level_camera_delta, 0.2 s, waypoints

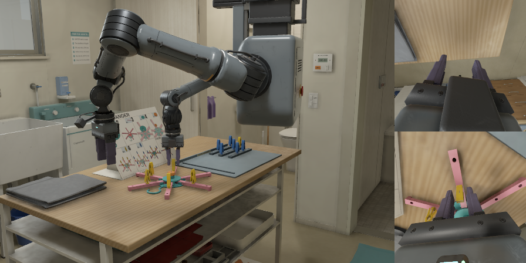R -113 480 1698, 0 100 0, 100 0 -3, 30. L -302 335 1241, 1 100 0, 62 0 -78, 59. Base. Camera 542, 0 20 98, 100 1 0

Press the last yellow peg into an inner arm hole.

R503463505500501500500 L500500500 B500500500
